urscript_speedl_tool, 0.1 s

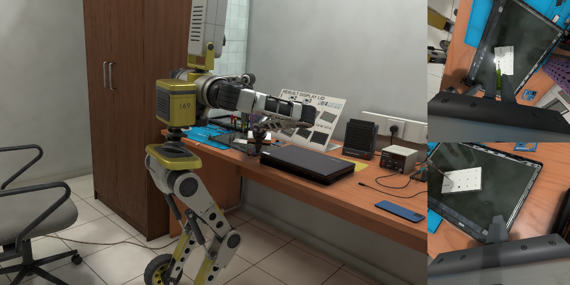R 244 548 1725, 7 78 62, 99 2 -13, 0. L 177 425 1841, -2 100 2, 56 0 83, 10. Base. Camera 1320, 1 29 96, 100 -4 0

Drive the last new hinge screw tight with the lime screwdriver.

speedl(in_tool([0.000, 0.000, 0.000, 0.00, 0.00, 0.00]), a=5) # right
rq_move(255) # right
speedl(in_tool([0.004, 0.003, -0.002, 0.00, 0.00, -0.04]), a=5) # left
rq_move(255) # left
set_base([0.000, 0.000, 0.00])
